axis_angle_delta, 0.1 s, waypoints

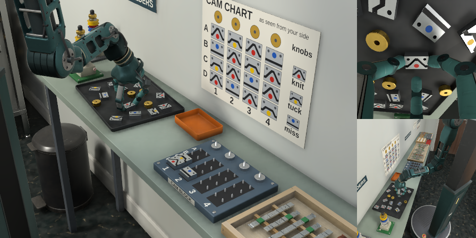R 196 337 22, -13 12 -98, -96 -28 9, 38, tips 0 -28 152, 24 14 152, -21 12 151. Base. Camera 462 -976 729, -7 86 -50, 100 7 -1

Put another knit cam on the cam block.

position: 0.0 0.0 0.7; rotation: -0.25 -0.57 -0.78 0.7; gripper: 0.5; thumb: 0.0 1.4 -0.6; index: -1.8 -1.0 -0.8; middle: 1.4 -0.8 -0.7
base: 0.0 0.0 0.0
